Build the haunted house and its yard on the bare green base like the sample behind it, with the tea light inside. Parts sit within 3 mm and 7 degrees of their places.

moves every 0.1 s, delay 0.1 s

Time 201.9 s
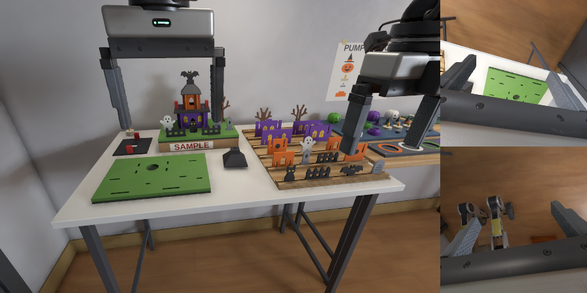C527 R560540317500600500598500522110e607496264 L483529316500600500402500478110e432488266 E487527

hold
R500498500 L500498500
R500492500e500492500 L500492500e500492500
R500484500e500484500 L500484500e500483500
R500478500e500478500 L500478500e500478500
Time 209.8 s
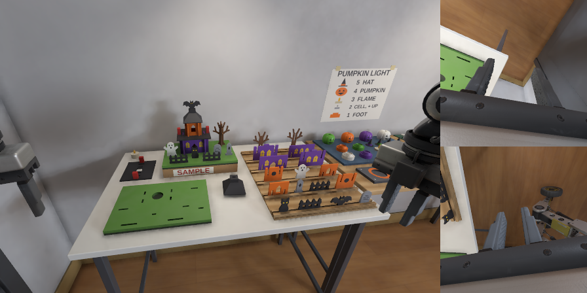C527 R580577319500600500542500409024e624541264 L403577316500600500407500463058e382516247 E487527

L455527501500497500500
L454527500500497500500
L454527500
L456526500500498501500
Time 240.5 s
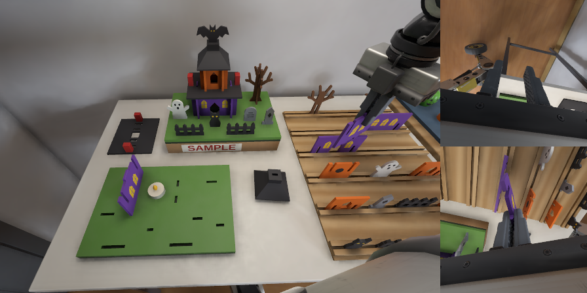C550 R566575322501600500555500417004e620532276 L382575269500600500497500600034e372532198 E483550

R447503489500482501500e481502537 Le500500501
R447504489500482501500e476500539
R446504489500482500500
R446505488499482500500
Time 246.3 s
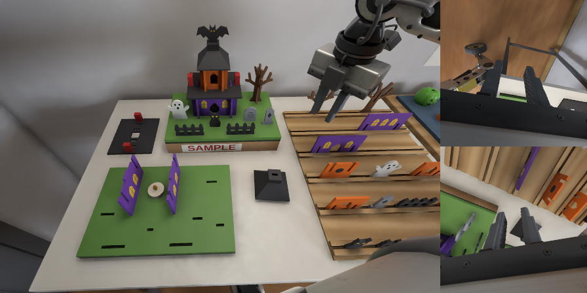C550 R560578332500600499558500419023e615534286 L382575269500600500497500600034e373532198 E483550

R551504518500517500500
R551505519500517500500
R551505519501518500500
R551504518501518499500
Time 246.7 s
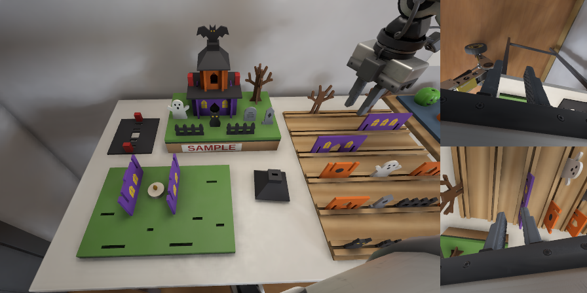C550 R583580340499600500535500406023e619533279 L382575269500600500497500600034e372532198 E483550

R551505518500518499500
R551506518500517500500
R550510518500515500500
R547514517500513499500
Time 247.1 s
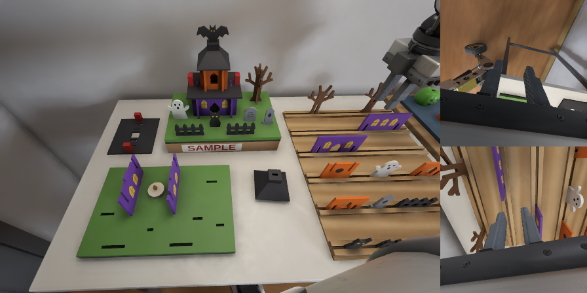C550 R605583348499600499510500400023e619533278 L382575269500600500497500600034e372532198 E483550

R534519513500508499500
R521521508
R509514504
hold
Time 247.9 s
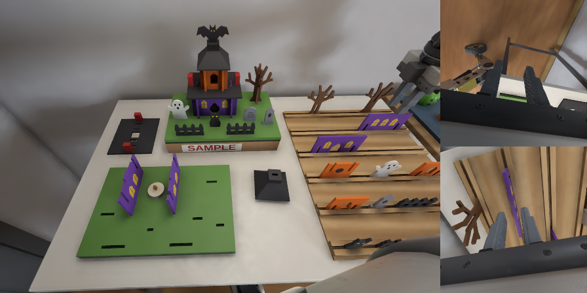C550 R616591352500600500503500400023e618535280 L382575269500600500497500600034e372532198 E483550

R499519500
R499523500
R500521500
R500513500
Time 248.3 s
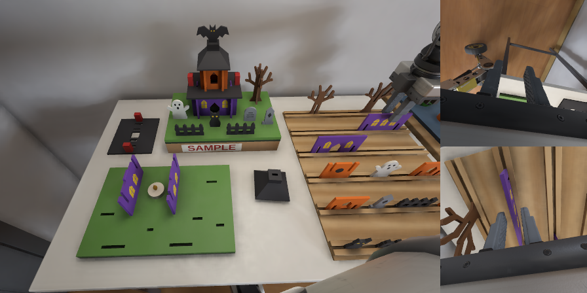C550 R615599352500600499503499400023e618536280 L382575269500600500497500600034e372532198 E483550

hold
hold
R500500500501500500476
hold
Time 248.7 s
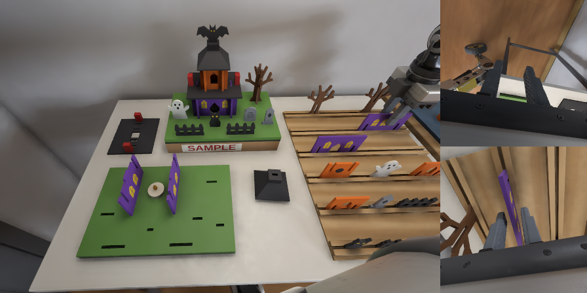C550 R615601352500600500503500400023e618536281 L382575269500600500497500600034e372532198 E483550

R500500500500500500500
hold
hold
hold
R500490500
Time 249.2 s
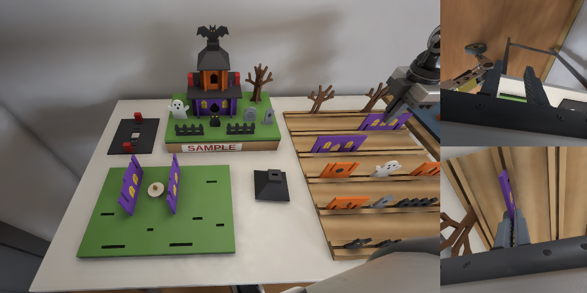C550 R615601352500600500503500400004e618536281 L382575269500600500497500600034e372532198 E483550

R498480499
R491471497
R482467495
R470468492
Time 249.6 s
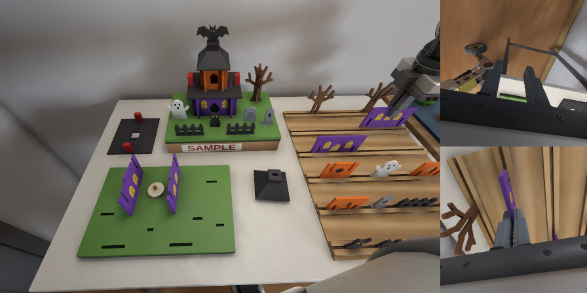C550 R614593351500600500503500400004e618535279 L382575269500600500497500600034e372532198 E483550

R460473490
R454479488
R451484487
R449488486
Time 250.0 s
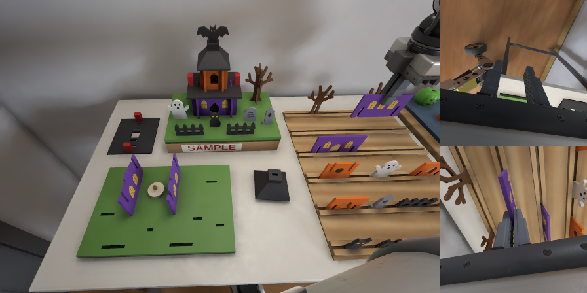C550 R595581347501600500503500400004e619534279 L382575269500600500497500600034e372532198 E483550

R449490487e494497511 Le500500501
R449493487
R448494486
R448496486
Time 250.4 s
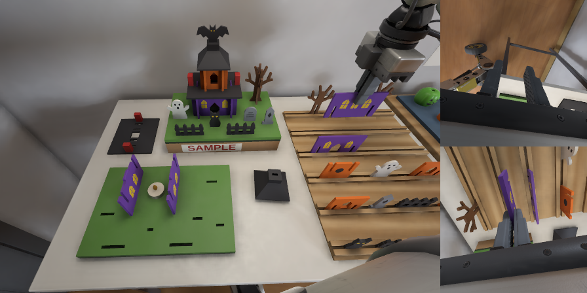C550 R576577342500600501503501400004e617533283 L382575269500600500497500600034e372532198 E483550

R448497486
R448497486
R448497486
R448497487
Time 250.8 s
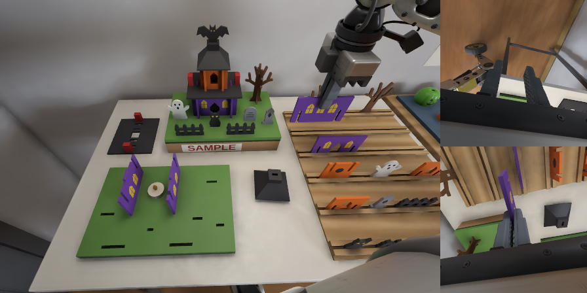C550 R550575335500600500503500400004e607534296 L382575269500600500497500600034e372532198 E483550

R448498487e471497529
R448498486
R448497486
R448497486
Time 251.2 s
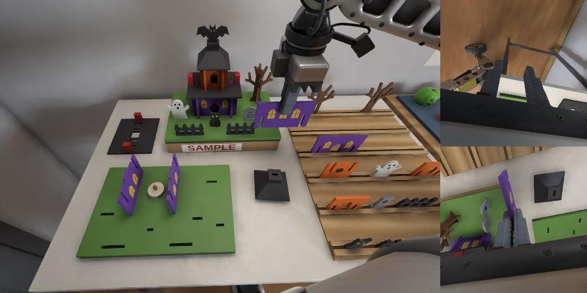C550 R531574330500600500503500400004e597533306 L382575269499600500497500600034e372532198 E483550

R449497486
R449498486
R448498487
R448497487
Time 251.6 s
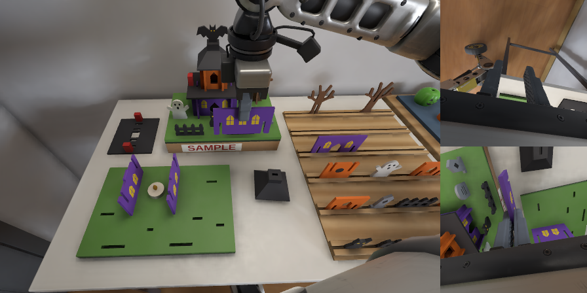C550 R505573323501600500503500400004e573533318 L382575269499600500497500600034e372532198 E483550

R448497486e450493510
R448498486e451483505
R449499487e451484502 Le500501500
R449502487e450492498
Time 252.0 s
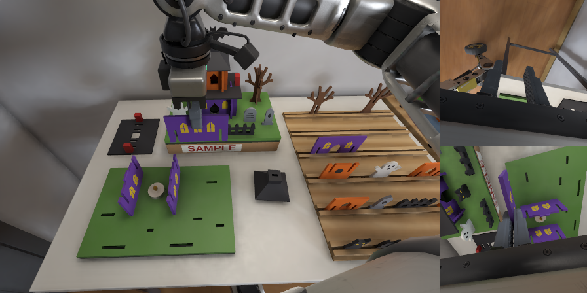C550 R483571317501600500503500400004e551527321 L382574269499600500497500600034e372531198 E483550

R451506487e453500496
R463515490e464506495
R477518494
R491513498
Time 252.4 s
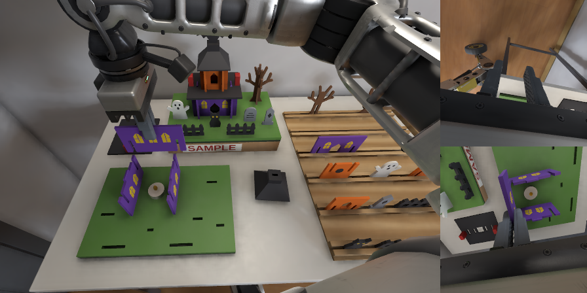C550 R465576312501600500503500400004e535528319 L382574269500600500497500600034e373532198 E483550

R497504500
hold
hold
R501503500
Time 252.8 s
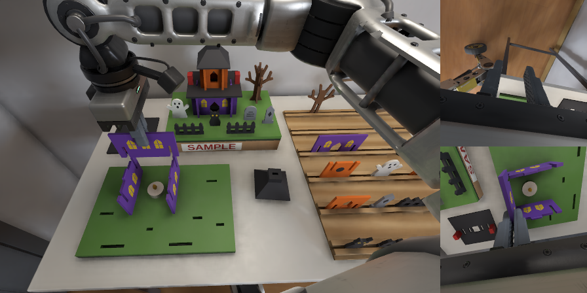C550 R463577312500600500503500400004e534529319 L382574269500600500497500600034e372531198 E483550

R501505500
R501508500
R500511500
R500512500
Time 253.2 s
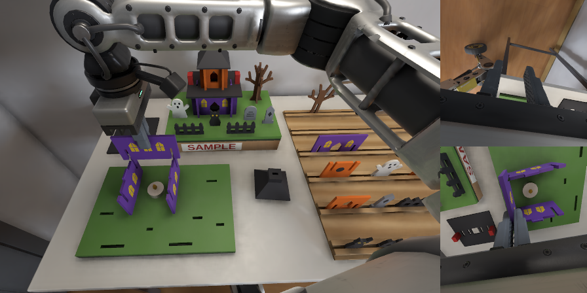C550 R463581312500600500503500400004e535530319 L382574269500600500497500600034e372531198 E483550

R500512500
R500512500
R500513500
R500513500
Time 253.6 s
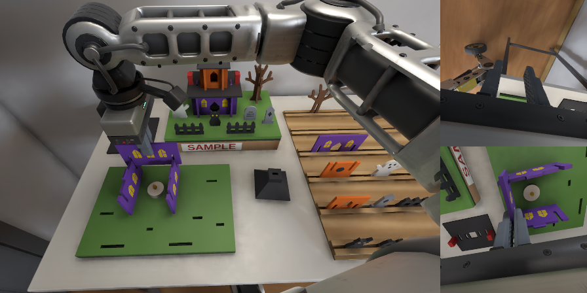C550 R463586312500600500503500400004e535533319 L382574269500600500497500600034e372531198 E483550

R500512500
R500512501
R500512500
R500512500
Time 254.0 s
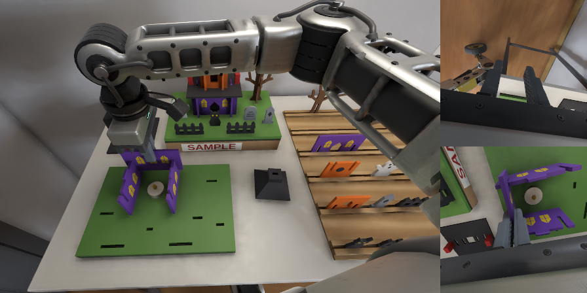C550 R463591312500600500503500400004e535535319 L382574269500600500497500600034e372531198 E483550

R500512500
R500512500
R500512500
R500507500
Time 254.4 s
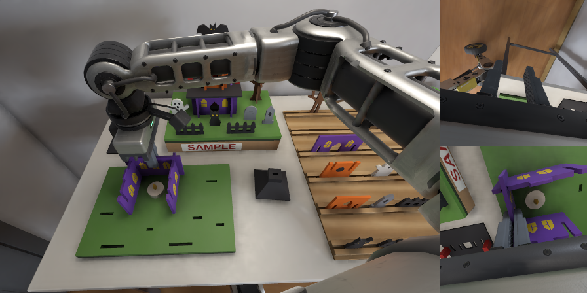C550 R463596312500600500503500400004e535538319 L382574269500600500497500600034e372531198 E483550

hold
hold
R500501500500500500520
hold
hold
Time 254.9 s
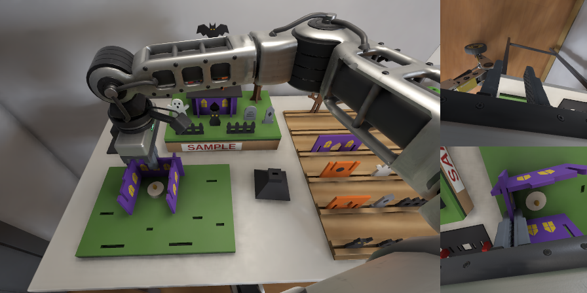C550 R463597312500600500503500400004e535539319 L382574269500600500497500600034e372531198 E483550

hold
hold
hold
R501486500
R505473501
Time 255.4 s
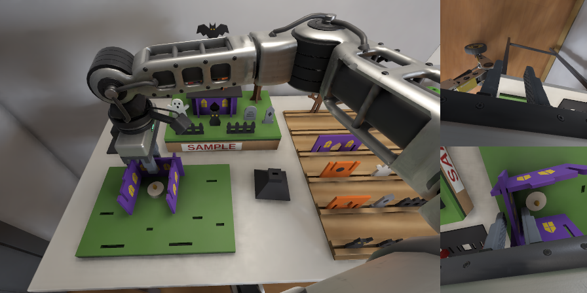C550 R463596312500600500503500400024e535538319 L382574269500600500497500600034e372531198 E483550

R515468503
R527471505
R538476507
R546483508
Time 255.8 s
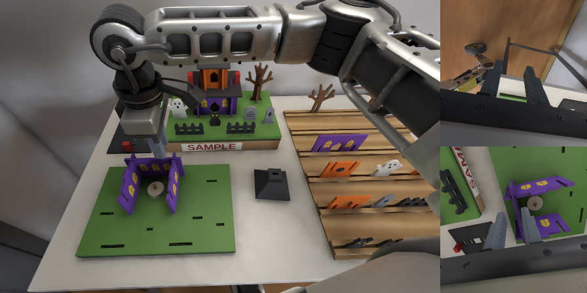C550 R471584314500600500503500400024e541533321 L382574269500600500497500600034e372531198 E483550

R550489509
R552493509
R552496509
R552499509
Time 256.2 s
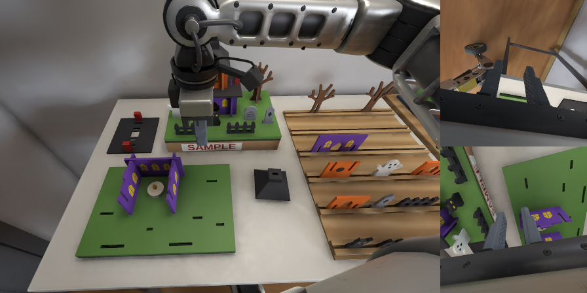C550 R496579318499600500503500400024e568531319 L382574269500600500497500600034e372531198 E483550

R552501509
R552502509
R552502509
R553502510
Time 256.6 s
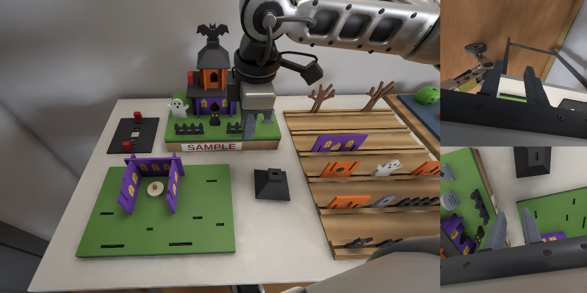C550 R519580322500600500503500400024e590532311 L382574269500600500497500600034e372531198 E483550

R553502510e542498469
R552502509
R552502509
R552503509
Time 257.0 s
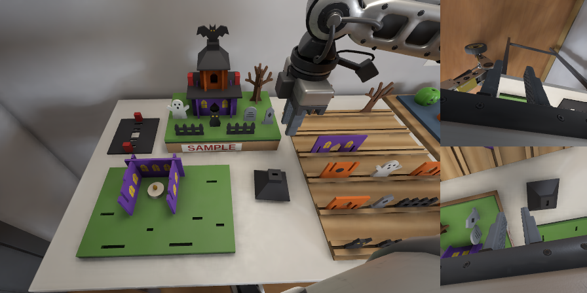C550 R539581325500600500503500400024e604533300 L382574269500600500497500600034e372532198 E483550

R552503510
R552504509
R551508509
R548512509
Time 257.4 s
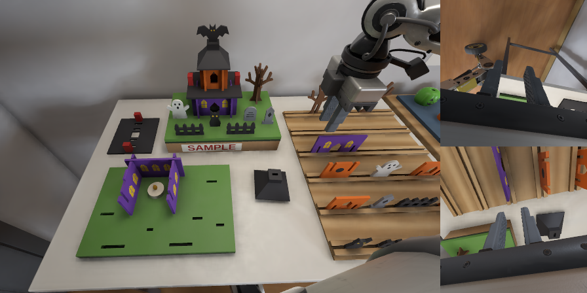C550 R561583329500600500503500400024e616533285 L382574269500600500497500600034e372532198 E483550

R536517506
R522519504
R510513502
hold
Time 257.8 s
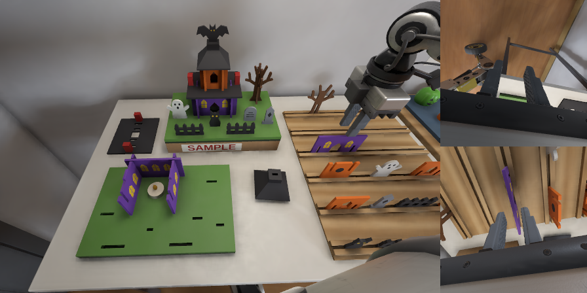C550 R575590331500600500503500400024e620533275 L382574269500600500497500600034e372532198 E483550

hold
R499500500
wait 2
R499510500
R499520500
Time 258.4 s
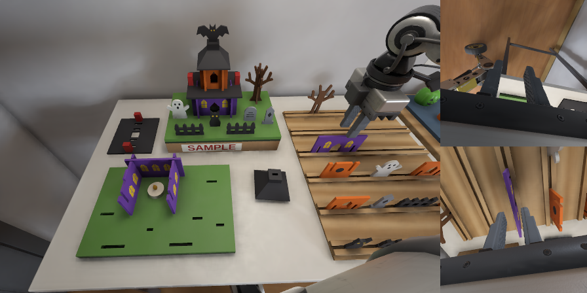C550 R575590331500600500503500400024e620533275 L382574269500600500497500600034e372532198 E483550

R500524500
R500521500
R500513499
hold
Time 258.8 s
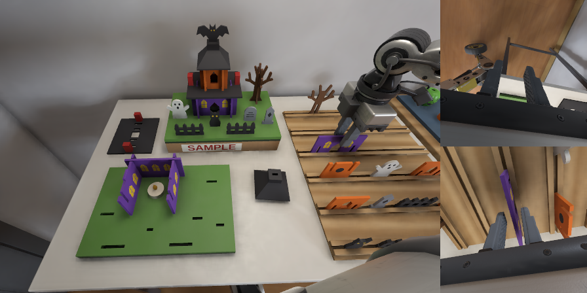C550 R575600331500600500503500400024e620534276 L382574269500600500497500600034e372532198 E483550

hold
hold
R500499501500500500476
hold
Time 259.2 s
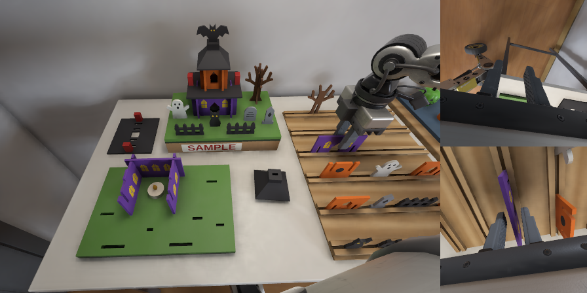C550 R575600331500600500503500400020e620534276 L382574269500600500497500600034e372532198 E483550

R500500500
hold
hold
hold
R500490500
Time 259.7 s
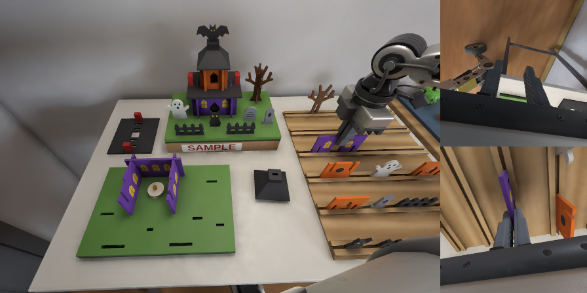C550 R575600331500600500503500400004e620534276 L382574269500600500497500600034e372532198 E483550

R498479499
R489469496
R479465493
R467467489
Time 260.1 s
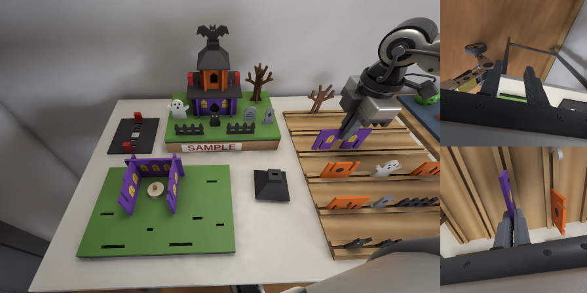C550 R572590330500600500503500400004e620533277 L382574269500600500497500600034e372532198 E483550

R457472485e489497523
R451478483e484495528 Le500499500
R449484482
R449488481
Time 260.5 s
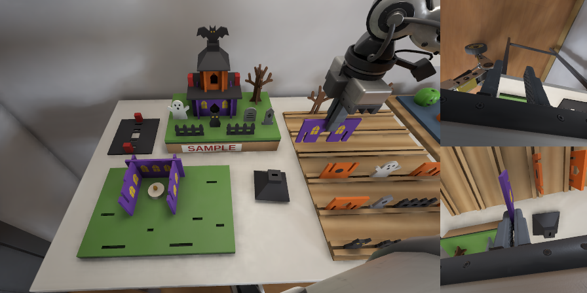C550 R556581325500600500503500400004e615533285 L382575269500600500497500600034e372532198 E483550

R448490481
R447492481
R447494482e458494537
R447495481e456491534
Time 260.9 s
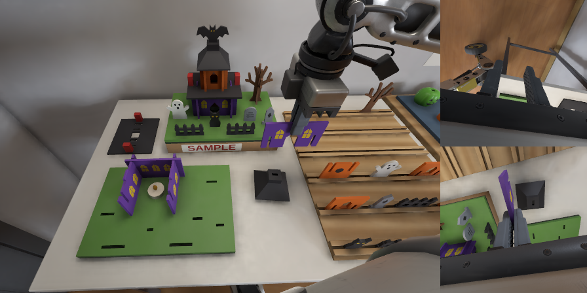C550 R533576317501600500503500400004e603531301 L382575269499600500497500600034e372532198 E483550

R447496481
R447497481
R447497481
R447496481
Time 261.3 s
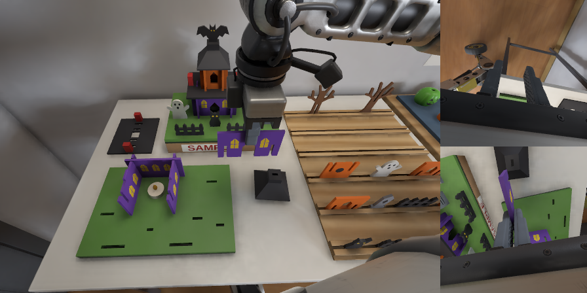C550 R507574307501600500503500400004e575528317 L382574269499600500497500600034e372532198 E483550

R447496481
R447496481
R447498481
R447501481
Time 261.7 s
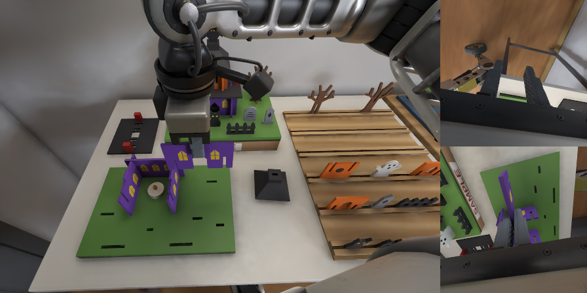C550 R487572300501600500503500400004e555526321 L382574269499600500497500600034e372532198 E483550

R449506482
R461513487
R475518492
R489513496
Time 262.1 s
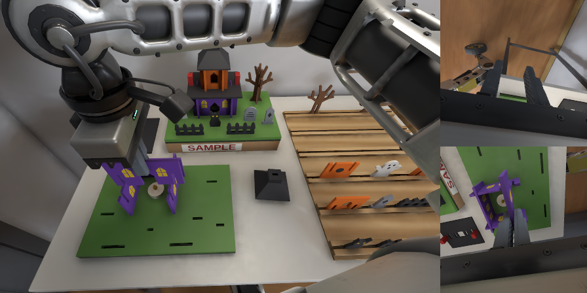C550 R465576293501600500503500400004e531527318 L382575269500600500497500600034e373532198 E483550

R497505499
hold
hold
R500500500
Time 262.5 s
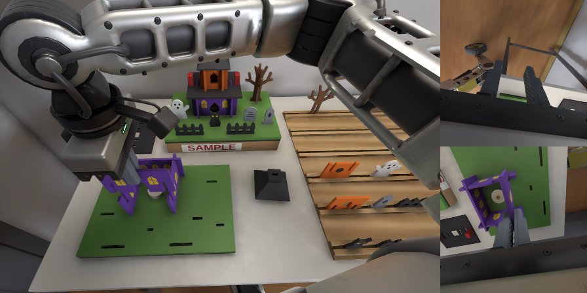C550 R464578292500600500503500400004e531528318 L382574269500600500497500600034e372532198 E483550

hold
R500501500
R500504500
R500507500
R501510500
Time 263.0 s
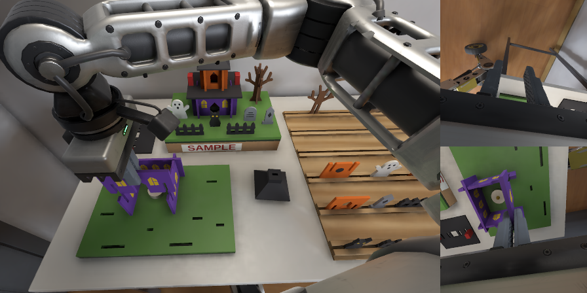C550 R464579292500600500503500400004e531528318 L382574269500600500497500600034e372532198 E483550

R501511500
R500512500
R500512500
R500512500
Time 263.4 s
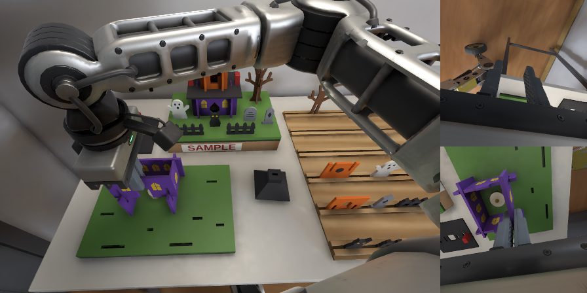C550 R464585292500600500503500400004e531531318 L382574269500600500497500600034e372532198 E483550

R500512500
R500512500
R500512500
R500512500
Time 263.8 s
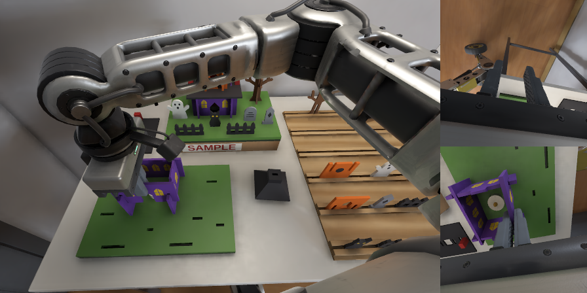C550 R464590292500600500503500400004e531534318 L382574269500600500497500600034e372532198 E483550

R500512500
R500512500
R500512500
R500512500
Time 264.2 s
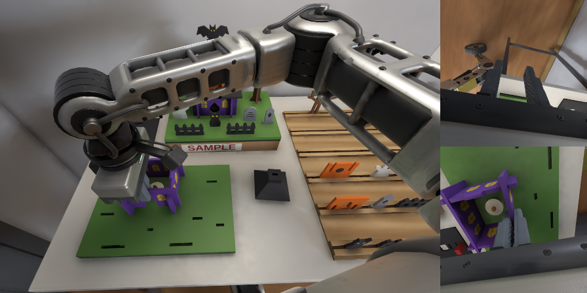C550 R464595292500600500503500400004e531537318 L382574269500600500497500600034e372532198 E483550

R500509500
R500505500
hold
hold
R500501500500500500520
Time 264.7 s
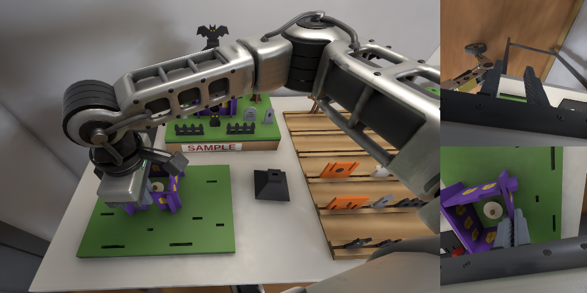C550 R464598292500600500503500400004e531538318 L382574269500600500497500600034e372532198 E483550

hold
hold
hold
hold
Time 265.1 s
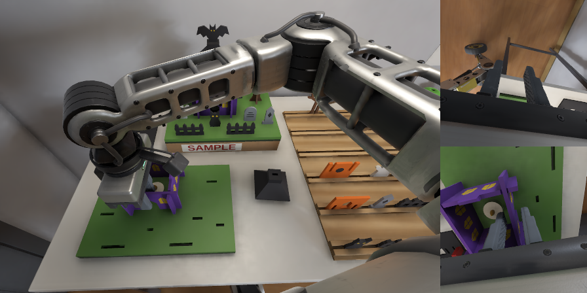C550 R464598292500600500503500400024e531538318 L382574269500600500497500600034e372532198 E483550

hold
R501485500
R505471501
R517467503
R531470505
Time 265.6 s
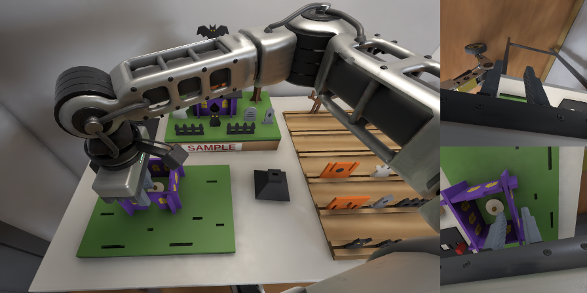C550 R466590292500600500503500400024e534533319 L382574269500600500497500600034e373532198 E483550

R543476507e543483507
R550483508e552487505
R554490508e555496501
R556494509e558499496
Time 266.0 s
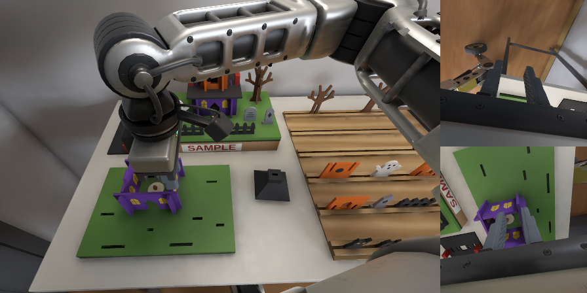C550 R484581295499600500503500400024e555528321 L382575269500600500497500600034e372532198 E483550

R556498509
R556500509
R556501508
R556502508
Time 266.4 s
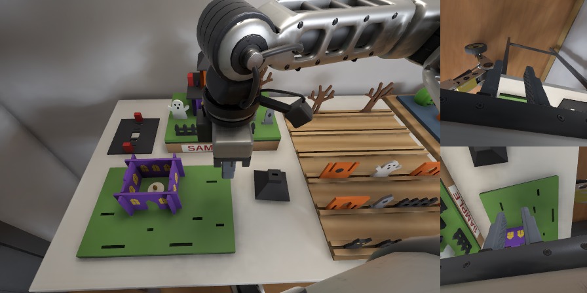C550 R509580299499600500503500400024e582529315 L382575269500600500497500600034e372532198 E483550

R556502509
R556502509
R556502509
R555503509
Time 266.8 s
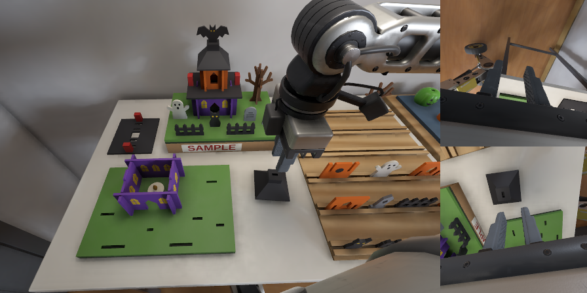C550 R533581303500600500503500400024e608532296 L382575269500600500497500600034e372532198 E483550

R555503509
R556502509
R556502509
R556502509
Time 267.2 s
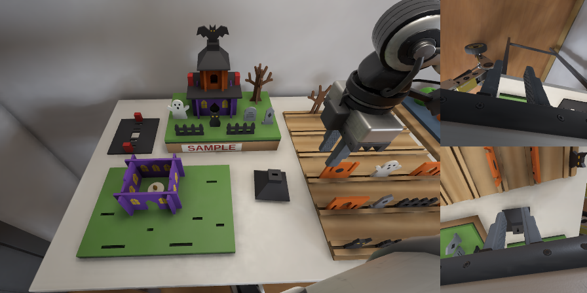C550 R557582307500600500503500400024e622532271 L382575269500600500497500600034e372532198 E483550

R556502509e513501453
R555503509e508502459
R554507508e505502466
R552511508e502500474
